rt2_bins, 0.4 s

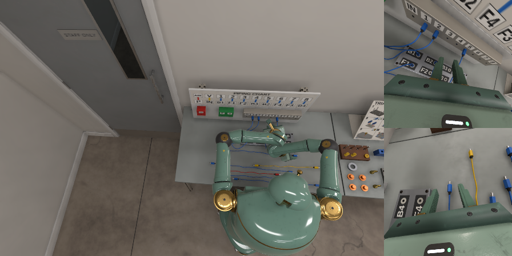R 429 -219 55, 13 -76 -64, -99 -17 1, 48. L 544 -42 219, 67 -3 -75, 21 -95 22, 22. Base. Camera -48 295 1520, 39 11 -91, 9 -99 -8

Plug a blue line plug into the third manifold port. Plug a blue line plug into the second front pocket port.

0 128 128 127 128 128 128 143 79 188 140 138 134 202 204 128 128 128
